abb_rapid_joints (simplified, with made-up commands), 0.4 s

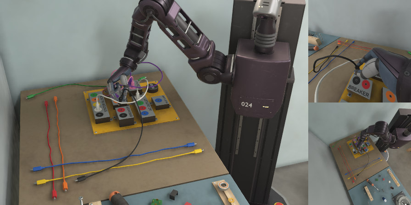R joints 160 29 79 133 -89 -74 -102, 184 -463 107, 53 32 -79, 52 -85 0, 2, tips 12 29 104, 13 51 105, 5 38 52, -8 36 47, -18 35 43. Torso joints 503. Base. Camera 1254 -65 829, -81 -21 -55, -24 97 -1
MoveAbsJ [160.4,29.3,79.1,133.3,-88.6,-73.9,-102.2], v10, fine, tool0;
g_MoveTo 2.1;
Set_thumb [11.8,29.5,103.9];
Set_index [13.2,50.7,105.4];
Set_middle [5.4,37.8,52.2];
Set_ring [-8.4,35.8,46.9];
Set_little [-18.4,35.4,42.8];
Set_torso [502.5];
Set_base [0.0,0.0,0.0];

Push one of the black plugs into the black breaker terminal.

MoveAbsJ [161.9,32.1,78.2,134.8,-87.2,-74.8,-104.8], v40, fine, tool0;
g_MoveTo 0.0;
Set_thumb [12.1,40.2,100.2];
Set_index [15.3,38.8,101.4];
Set_middle [5.4,37.8,52.1];
Set_ring [-8.8,35.2,47.4];
Set_little [-17.8,34.6,42.7];
Set_base [0.1,0.2,0.0];
